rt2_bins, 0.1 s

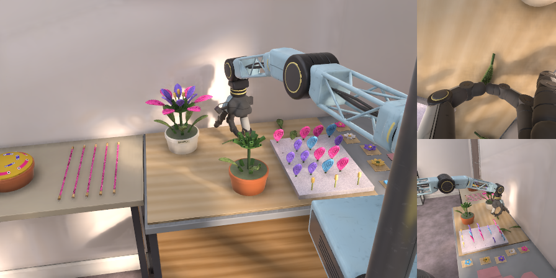R 967 256 37, -1 0 -100, 91 41 -1, 0, tips 0 -13 158, 30 114 166, 0 7 160, -30 116 164. Camera -433 467 864, 86 -6 -51, -9 -100 -3

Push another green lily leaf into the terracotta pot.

0 127 128 126 128 128 128 255 128 128 128 128 128 128 128 128 128 128 128 128
